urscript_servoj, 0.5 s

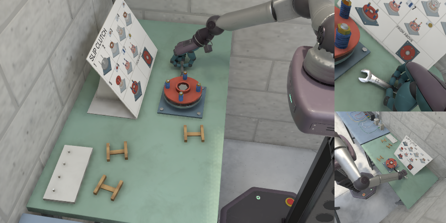R joints 86 107 65 66 -64 26 -47, 502 -382 869, 6 1 -100, 99 13 6, 1, tips 17 35 107, 19 58 107, 6 45 63, -10 43 56, -22 42 51. Torso joints 926. Base. Camera 360 815 1875, 12 -68 -73, -99 -17 0
servoj([1.5035, 1.8661, 1.1381, 1.1523, -1.1140, 0.4605, -0.8221])
rq_move(252)
set_thumb([0.017, 0.035, 0.107])
set_index([0.019, 0.058, 0.107])
set_middle([0.006, 0.045, 0.063])
set_ring([-0.010, 0.043, 0.056])
set_little([-0.022, 0.042, 0.051])
set_torso([0.926])
set_base([0.000, 0.000, 0.0000])

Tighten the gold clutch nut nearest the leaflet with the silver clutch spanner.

servoj([1.4944, 1.9048, 1.1497, 1.1130, -1.1156, 0.4620, -0.8571])
rq_move(255)
set_thumb([0.018, 0.041, 0.103])
set_index([0.019, 0.054, 0.106])
set_little([-0.021, 0.042, 0.051])
set_torso([0.928])
